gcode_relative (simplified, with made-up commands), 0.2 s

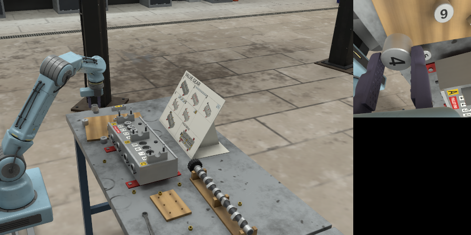R 496 274 150, 0 0 -100, 99 -16 0, 31. Base. Camera 71 -1447 922, 40 81 -43, 90 -44 1

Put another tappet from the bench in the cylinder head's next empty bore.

G91 G1 X15.0 Y-44.4 Z23.6 A0.2 B0.0 C1.3 S1.4
